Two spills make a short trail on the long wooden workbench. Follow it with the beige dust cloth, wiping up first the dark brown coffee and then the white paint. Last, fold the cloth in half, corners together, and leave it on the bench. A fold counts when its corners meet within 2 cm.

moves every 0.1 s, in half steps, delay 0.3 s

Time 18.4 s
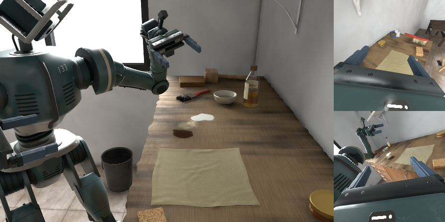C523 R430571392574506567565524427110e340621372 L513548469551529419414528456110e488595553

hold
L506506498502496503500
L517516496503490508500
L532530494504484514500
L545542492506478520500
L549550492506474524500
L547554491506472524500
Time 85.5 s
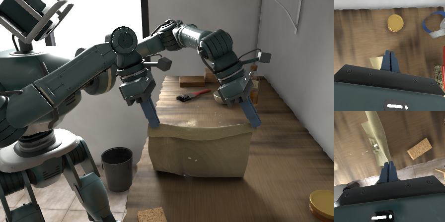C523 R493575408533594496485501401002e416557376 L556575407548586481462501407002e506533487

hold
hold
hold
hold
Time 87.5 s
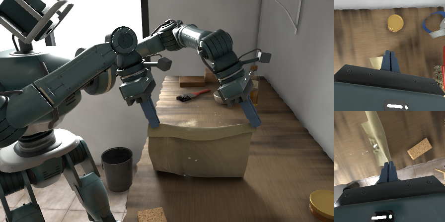C523 R493575408533594496485501401002e416557376 L556575407548586481462501407002e506533487

hold
hold
hold
hold
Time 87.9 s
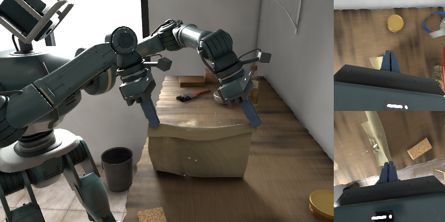C523 R493575408533594496485501401002e416557376 L556575407548586481462501407002e506533487

hold
hold
hold
hold
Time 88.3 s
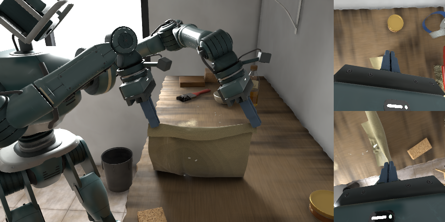C523 R493575408533594496485501401002e416557376 L556575407548586481462501407002e506533487

hold
hold
hold
hold
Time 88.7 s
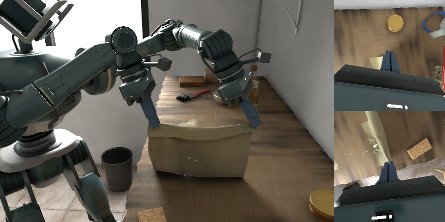C523 R493575408533594496485501401002e416557376 L556575407548586481462501407002e506533487

hold
hold
hold
R512498504 L514498503
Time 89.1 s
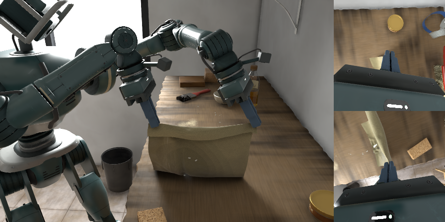C523 R493575408533594496485501401002e416557376 L556575407548586481462501407002e506533487

R527496509501500497500 L529494507
R545492514502498496500 L548492514
R554490517502498496500 L558490519e505516497
R559484524501498494500 L560484523e505516497
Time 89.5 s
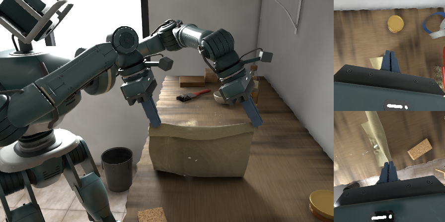C523 R494575409533594496485501401002e417556376 L557575407548586481462501407002e506533487

R552476528501500494500 L552476528499500498500e504508502
R532464534503498493500 L534464533
R514454539505498492500e506462527 L515454538
R505450540505498492500e503460522 L505450540
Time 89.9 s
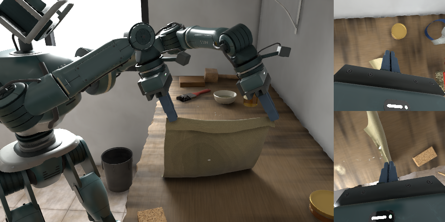C523 R506572413536593498487503401002e422553385 L569572411547586481462500407002e507536486

R502450539504498495500e499464524 L501450542
R501452542504498495500e500466526 L501452542
R500452540504498495500e496462524 L502454539
R499460532504498495500e496468519 L501462531
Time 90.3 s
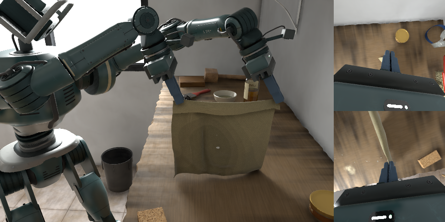C523 R509563421540592501488506401002e424546392 L572563419548586481462500407002e507534490

R500474522 L500472522
R501488509 L500486512
L501496504
R500498500
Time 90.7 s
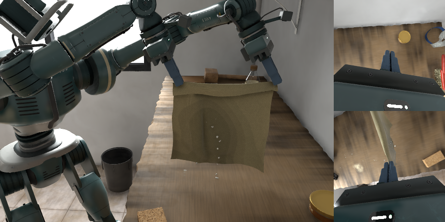C523 R509554428543590504489509401002e424538398 L572554427548586480462500408002e506530495

hold
hold
hold
hold
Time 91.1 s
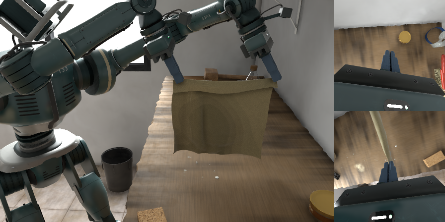C523 R509553429543590504489509401002e424537399 L572553428548586481462500407002e505530496

hold
hold
hold
hold
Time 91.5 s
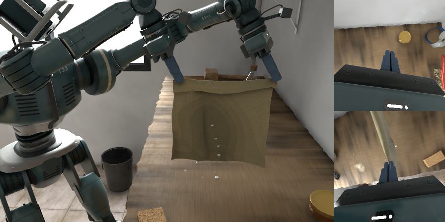C523 R509553429543590504490509401002e424537399 L572553427548586481462500407002e506530496

hold
hold
hold
hold
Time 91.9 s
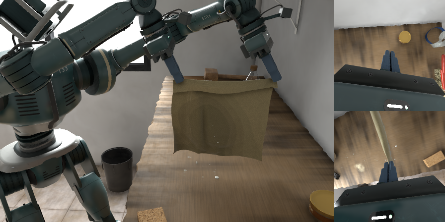C523 R509553429543590504490509401002e424537399 L572553427548586481462500407002e505530496

hold
hold
hold
hold
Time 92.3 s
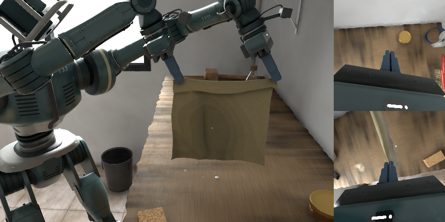C523 R509553429543590504490509401002e424537399 L572553427548586481462500407002e505530496

hold
hold
hold
hold
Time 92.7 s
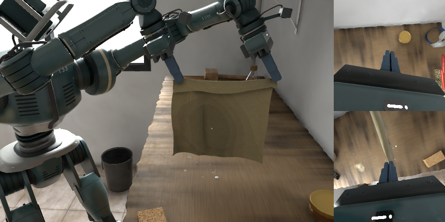C523 R509553429543590504490509401002e424537399 L572553427548586481462500407002e505530496

hold
hold
hold
hold
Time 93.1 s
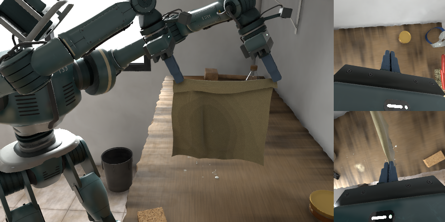C523 R509553429543590504490509401002e424537399 L572553427548586481462500407002e505530496

hold
hold
hold
hold
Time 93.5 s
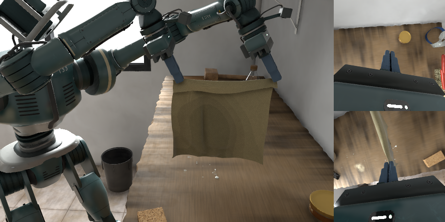C523 R509553429543590504490509401002e424537399 L572553427548586481462500407002e505530496

hold
hold
hold
hold
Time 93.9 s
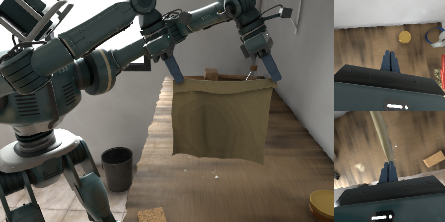C523 R509553429543590504490509401002e424537399 L572553427548586481462500407002e505530496

hold
hold
hold
hold
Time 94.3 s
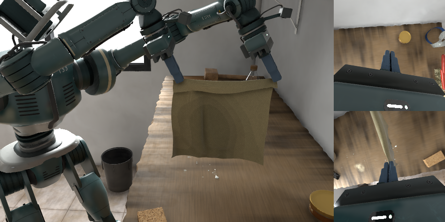C523 R509553429543590504490509401002e424537399 L572553427548586481462500407002e505530496

hold
hold
hold
hold
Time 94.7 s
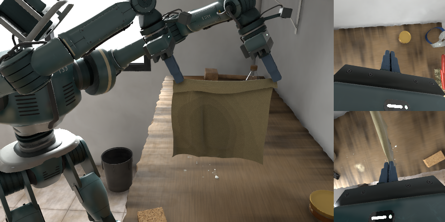C523 R509553429543590504490509401002e424537399 L572553427548586481462500407002e505530496

hold
hold
hold
hold
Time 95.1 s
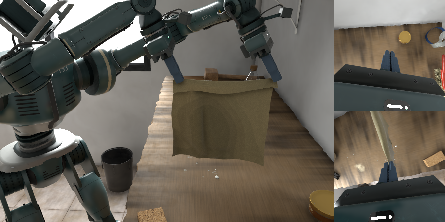C523 R509553429543590504490509401002e424537399 L572553427548586481462500407002e505530496

hold
hold
hold
hold
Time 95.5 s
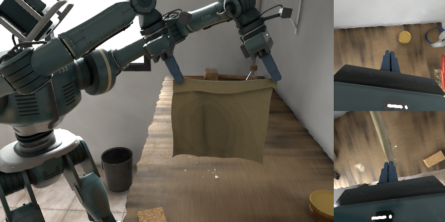C523 R509553429543590504490509401002e424537399 L572553427548586481462500407002e505530496

hold
hold
hold
hold
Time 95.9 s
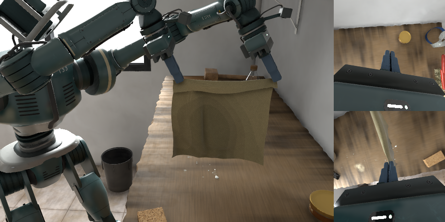C523 R509553429543590504490509401002e424537399 L572553427548586481462500407002e505530496

hold
hold
hold
hold
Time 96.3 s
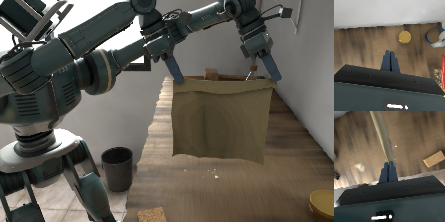C523 R509553429543590504490509401002e424537399 L572553427548586481462500407002e505530496

R495500492 L495500492500502500500
R489500483498500501500 L488500482499504498500
R481500472498500504500 L480500470498506497500
R475500466499502506500 L474498464498506497500
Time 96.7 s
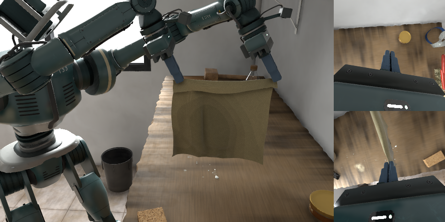C523 R509553429543590504490509401002e424537399 L572553427548586481462500407002e505530496

R472502461498502504500 L473498463498508497500
R472502461496502505500 L472500461497508495500
R474502460496502505500 L472500461497508495500
R475500461496500505500 L472500461498508497500
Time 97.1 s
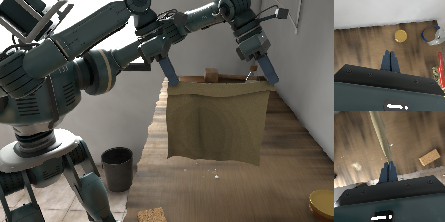C523 R505553423541591502489508401002e422537394 L568553421548585477458500409002e505529495

R472500461496500505500 L472498461498508497500e500502486
R473500463497502507500 L471500459498508497500
R473500463497502507500 L472500461497508495500
R476500463496502505500 L473500463497506495500
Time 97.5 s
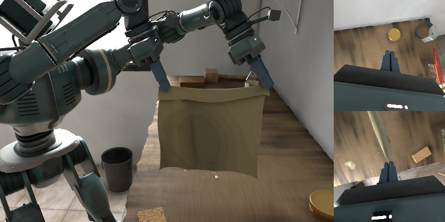C523 R499553415538592499488504401002e418538387 L562553413550583473453500412002e504528493

R479500468 L479500471498506497500e503508486
R485500481 L486500478e507518486
R493500490499500503500 L493502490e506516491
hold
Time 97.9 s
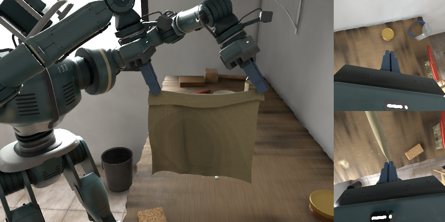C523 R494553407535594497486502401002e415538381 L556553405551580469449500414002e504528490

R500500500500500500500
hold
hold
L500500500
